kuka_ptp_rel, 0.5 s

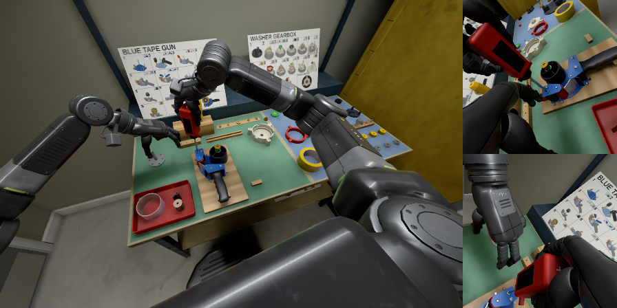R joints 76 32 -60 101 66 -80 33, 505 -58 234, -5 7 -100, 86 52 -1, 34, tips 5 20 123, 25 66 125, 7 71 125, -11 44 55, -22 42 51. L joints 69 31 -62 90 88 -73 -28, 487 53 156, 0 0 -100, -19 98 0, 84, tips 15 3 125, 24 -97 126, 6 -97 125, -10 -40 66, -21 -39 60. Torso joints 352. Base. Head -22 51. Camera 66 -29 578, 58 -24 -78, -38 -93 0

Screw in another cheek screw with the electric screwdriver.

R: PTP_REL {A1 0.62, A2 -0.25, A3 1.71, A4 -3.83, A5 7.99, A6 1.80, A7 -15.08}
R: GRIP(19.9)
R: SET_index({index_x 0.2, index_y -1.2, index_z -0.7})
L: PTP_REL {A1 -0.03, A2 0.12, A3 0.02, A4 0.26, A5 -0.03, A6 0.02, A7 0.12}
L: GRIP(84.5)
